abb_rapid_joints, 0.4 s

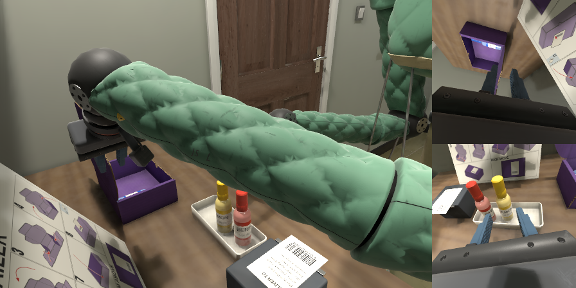R joints -22 -4 -2 126 33 -47 140, 571 -119 94, 80 44 -41, 48 -88 0, 48. L joints 48 14 -52 86 61 -75 -24, 838 -134 212, 12 -56 -82, 97 25 -2, 26. Torso joints 880. Base. Camera 804 375 451, -31 -85 -42, -93 36 -6
T_ROB_R: MoveAbsJ [-21.8,-3.7,-1.9,126.0,33.0,-47.3,139.8], vmax, fine, tool0;
T_ROB_R: g_MoveTo 48.0;
T_ROB_L: MoveAbsJ [48.1,14.2,-52.4,86.3,61.0,-74.6,-23.8], vmax, fine, tool0;
T_ROB_L: g_MoveTo 25.6;
Set_torso [879.9];
Set_base [0.0,0.0,0.0];

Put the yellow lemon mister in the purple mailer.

T_ROB_R: MoveAbsJ [-18.7,-3.3,-3.5,122.1,31.6,-45.7,141.5], vmax, fine, tool0;
T_ROB_L: MoveAbsJ [48.1,14.2,-52.4,86.1,61.0,-74.6,-24.0], vmax, fine, tool0;
Set_base [0.1,-0.1,0.0];
